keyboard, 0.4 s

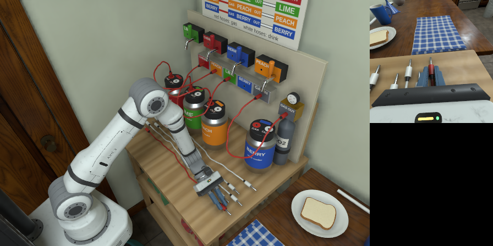R 58 950 554, 49 58 -66, -80 0 -60, 15. Base. Camera 966, -6 67 74, 100 9 0

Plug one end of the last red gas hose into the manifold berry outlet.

> a1 r24 s1 x15
